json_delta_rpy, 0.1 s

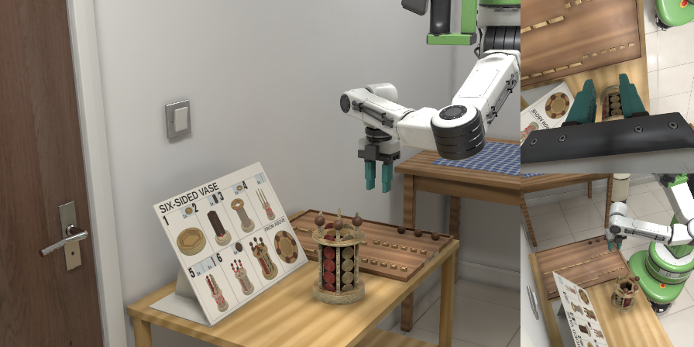R 603 127 226, 0 1 -100, -98 18 0, 35. Base. Camera 30 1780 774, 47 -84 -28, -88 -48 -3

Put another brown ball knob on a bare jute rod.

{"arm": {"position": {"x": -2.9, "y": -20.9, "z": -11.1}, "rotation": {"roll": -0.2, "pitch": 0.0, "yaw": -2.3}}}
